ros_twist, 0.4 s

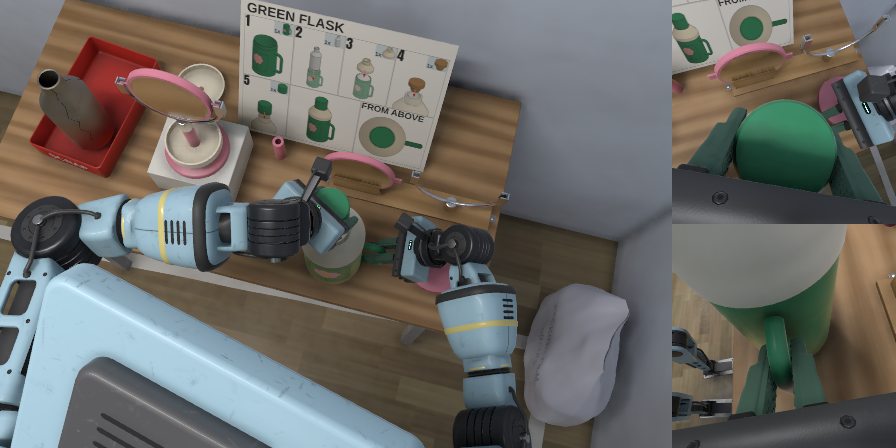R 514 -116 853, -5 73 -69, 100 7 -1, 14. L 521 -38 1044, 50 -27 -82, -50 -87 -2, 64. Base. Camera 205 -124 2024, 28 7 -96, 25 -97 0

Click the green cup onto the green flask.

right_twist: {linear: {x: 0.000, y: 0.000, z: 0.000}, angular: {x: 0.00, y: 0.00, z: 0.00}}
right_gripper: {position: 0.000}
left_twist: {linear: {x: 0.002, y: -0.010, z: -0.073}, angular: {x: 0.00, y: 0.00, z: 0.00}}
left_gripper: {position: 0.054}
cmd_vel: {linear: {x: 0.000, y: 0.000}, angular: {z: 0.000}}
